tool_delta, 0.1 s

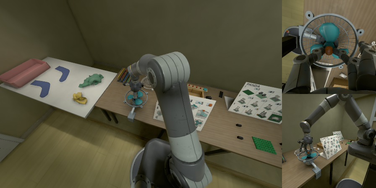R -44 690 520, 0 100 0, 10 0 99, 21, tips 0 -24 176, 30 99 175, 0 21 177, -30 99 175. Base. Camera 851, 0 79 61, 100 0 0

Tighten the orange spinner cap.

R501500499500500554485t500512496i500499501m500483494r500498501 B500500500
